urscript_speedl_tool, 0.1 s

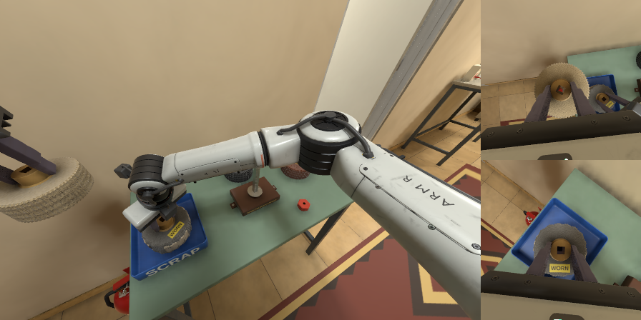R -231 453 245, -28 94 18, 56 1 83, 45. L -422 230 227, -17 93 33, 89 0 46, 45. Base. Head -7 41. Camera 552, 0 66 75, 100 0 0

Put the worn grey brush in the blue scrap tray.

speedl(in_tool([-0.016, -0.001, 0.053, 0.00, 0.00, 0.00]), a=5) # right
rq_move(185) # right
speedl(in_tool([0.000, 0.000, 0.000, 0.00, 0.00, 0.00]), a=5) # left
rq_move(185) # left
set_base([0.000, 0.000, 0.00])
set_head([0.00, 0.00])
